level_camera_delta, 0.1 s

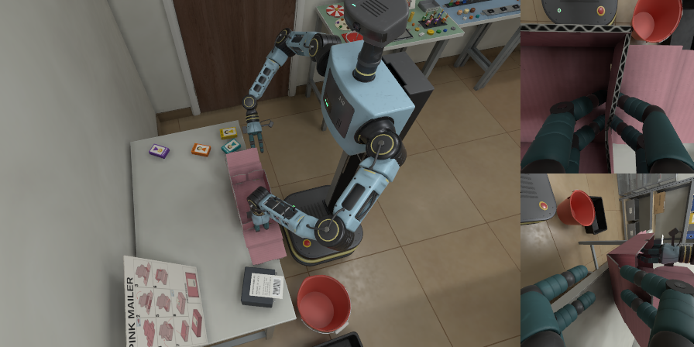R -22 1150 824, 16 56 -82, 0 -83 -56, 37, tips 19 -31 124, 19 23 123, -19 25 127, -19 -23 123. L -15 1199 500, -1 100 0, 26 0 -97, 0, tips 18 7 129, 19 -5 129, -19 -5 130, -19 7 130. Base. Camera 2016, -1 85 53, 100 1 0

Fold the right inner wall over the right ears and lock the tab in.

R474513509505496502511t500499492i500510493m500507489r500491493 L501511501501500499500t500473483i500537470m500538468r500461468 B500500500
